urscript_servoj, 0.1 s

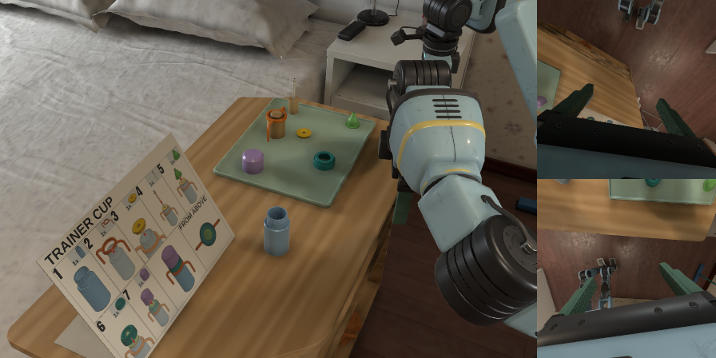R joints 23 116 23 121 122 -91 37, 358 -380 331, 0 0 -100, 0 -100 0, 110. L joints 144 9 -87 87 117 -98 81, 432 -19 366, 0 0 -100, 0 100 0, 110. Torso joints 410. Base. Camera 540 726 996, 11 -76 -64, -99 -15 0
servoj([0.3990, 2.0234, 0.3955, 2.1136, 2.1210, -1.5931, 0.6544]) # right
rq_move(0) # right
servoj([2.5075, 0.1589, -1.5164, 1.5240, 2.0400, -1.7116, 1.4141]) # left
rq_move(0) # left
set_torso([0.410])
set_base([0.000, 0.000, 0.0000])

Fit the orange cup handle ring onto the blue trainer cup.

servoj([0.3984, 2.0204, 0.3932, 2.1104, 2.1189, -1.5942, 0.6505]) # right
servoj([2.5072, 0.1535, -1.5176, 1.5173, 2.0397, -1.7130, 1.4124]) # left
set_base([0.016, -0.026, -0.0032])
